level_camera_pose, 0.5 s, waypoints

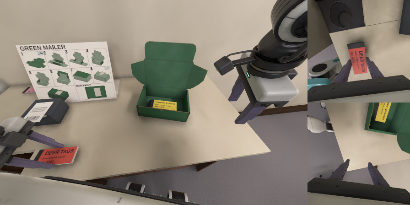R 272 262 210, 28 95 13, 15 -17 97, 74. L -366 410 109, 24 97 3, -9 -1 100, 57. Base. Camera 443, 0 74 67, 100 0 0
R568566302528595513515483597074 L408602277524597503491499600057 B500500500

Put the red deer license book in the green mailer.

L431588292525597499503500600045
